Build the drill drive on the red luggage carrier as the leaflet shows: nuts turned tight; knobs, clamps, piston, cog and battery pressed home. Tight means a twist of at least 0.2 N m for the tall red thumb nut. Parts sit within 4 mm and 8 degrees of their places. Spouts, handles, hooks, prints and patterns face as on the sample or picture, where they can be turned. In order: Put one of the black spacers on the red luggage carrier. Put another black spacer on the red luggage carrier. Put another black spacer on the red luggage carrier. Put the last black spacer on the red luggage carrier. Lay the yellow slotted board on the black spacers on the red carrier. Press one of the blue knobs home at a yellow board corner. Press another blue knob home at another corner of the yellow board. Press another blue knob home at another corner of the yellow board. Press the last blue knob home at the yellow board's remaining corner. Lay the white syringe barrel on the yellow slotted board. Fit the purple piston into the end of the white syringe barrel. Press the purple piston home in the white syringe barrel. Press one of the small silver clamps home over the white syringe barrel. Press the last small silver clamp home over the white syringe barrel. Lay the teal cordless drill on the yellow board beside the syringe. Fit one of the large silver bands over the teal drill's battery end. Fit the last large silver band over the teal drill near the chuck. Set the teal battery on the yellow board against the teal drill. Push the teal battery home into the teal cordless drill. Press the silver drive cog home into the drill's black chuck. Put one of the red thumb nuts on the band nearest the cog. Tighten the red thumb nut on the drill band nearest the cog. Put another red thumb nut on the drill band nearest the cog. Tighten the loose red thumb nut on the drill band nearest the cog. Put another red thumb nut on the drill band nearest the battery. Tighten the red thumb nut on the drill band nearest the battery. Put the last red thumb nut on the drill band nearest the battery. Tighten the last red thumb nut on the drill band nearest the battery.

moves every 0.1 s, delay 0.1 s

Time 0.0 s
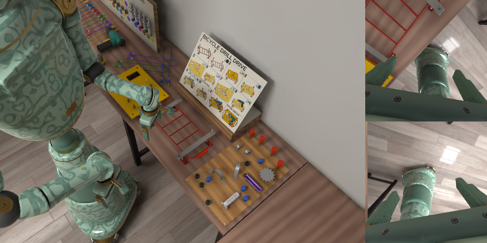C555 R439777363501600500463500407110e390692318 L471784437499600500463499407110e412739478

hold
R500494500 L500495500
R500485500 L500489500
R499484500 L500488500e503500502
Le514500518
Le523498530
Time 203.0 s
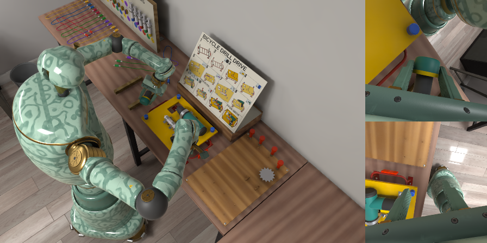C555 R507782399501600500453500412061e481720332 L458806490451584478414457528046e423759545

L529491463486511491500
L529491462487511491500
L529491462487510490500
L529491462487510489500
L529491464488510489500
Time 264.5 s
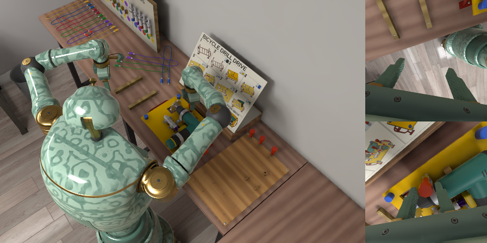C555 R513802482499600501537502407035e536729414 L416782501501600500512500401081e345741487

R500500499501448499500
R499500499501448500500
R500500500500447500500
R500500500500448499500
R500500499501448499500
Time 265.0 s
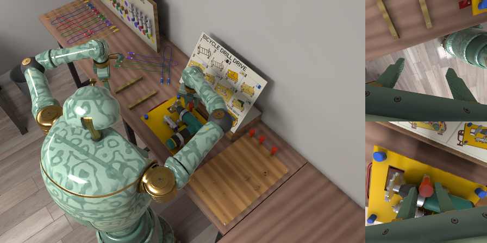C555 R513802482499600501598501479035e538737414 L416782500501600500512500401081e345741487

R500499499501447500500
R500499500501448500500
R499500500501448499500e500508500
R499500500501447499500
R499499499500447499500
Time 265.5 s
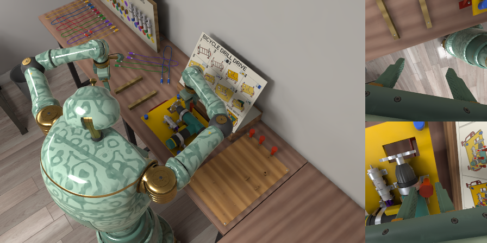C555 R513802482499600501572500570035e538743413 L416782501501600500512500401081e345741487

R500500499500448499500
R500500500501448499500
R500500500501448500500
R499499499501447500500
R500500499501448499500
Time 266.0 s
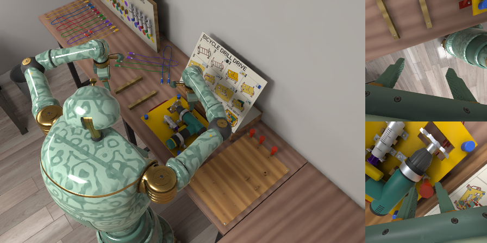C555 R513802482499600501482499598035e538749413 L416782501501600500512500401081e345741487

R500500500501448499500
R499499500500447499500
R500500500500447499500
R500500500501447500500
R500500499501448500500
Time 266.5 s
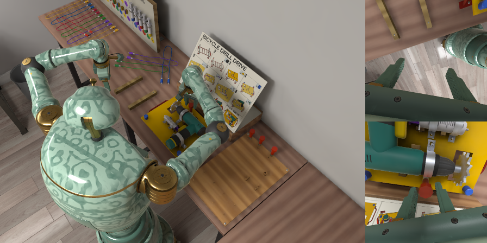C555 R513802482500600501408499539035e536755413 L416782501501600500512500401081e345741487

R500499499501448499500
R500499499501452499500
R499500499500470500500
R500500500500489500500
hold
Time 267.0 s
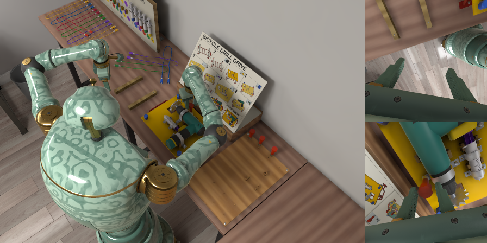C555 R513802482499600501409500457035e535760413 L416782501501600500512500401081e345741487

R500500499500500500482
hold
R499499499
hold
R499499499500504500500
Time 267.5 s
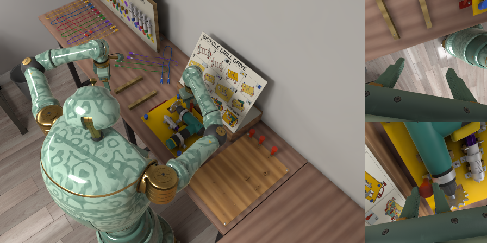C555 R513802482499600501410500456026e535760413 L416782501501600500512500401081e345741487

R499499499500522500500
R499499499499542500500
R499499499499551501500
R499499499499553501500
R499499499499553501500
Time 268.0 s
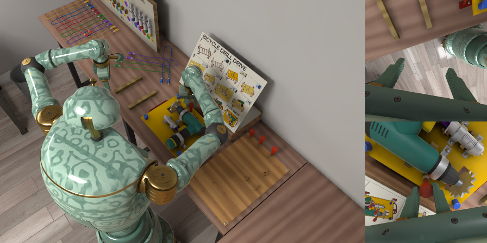C555 R513802482500600501401500514026e536757413 L416782501501600500512500401081e345741487

R499499499499553501500
R499499499499553502500
R499499499500552502500
R499499499500552501500
R499499499500553501500
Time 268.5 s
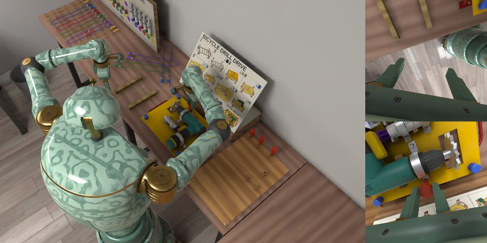C555 R513802482500600501457499590026e537751413 L416782501501600500512500401081e345741487

R499499499500553501500
R499499499500552501500
R499499499500552501500
R499499499500552502500
R499499499500552502500
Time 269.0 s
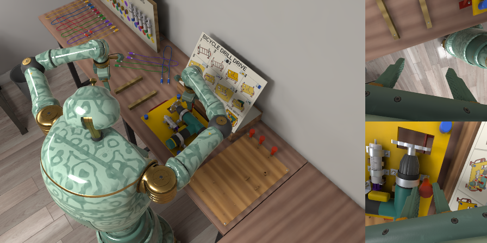C555 R513802482500600501552499586026e538745413 L416782501501600500512500401081e345741487

R499499499499553501500
R499499498499552501500
R499499498499553501500
R499499498499552502500
R499499498499552502500e498485500
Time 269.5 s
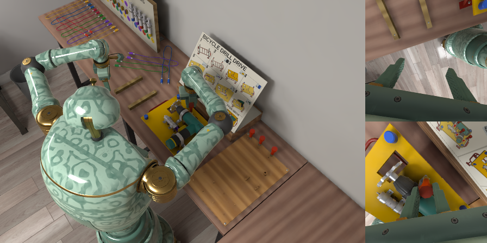C555 R513802482501600502600499505026e538739413 L416782501501600500512500401081e345741487

R499499498499553502500
R499499498499553502500
R499499499499553502500
R499499499500553502500
R499499499500552501500
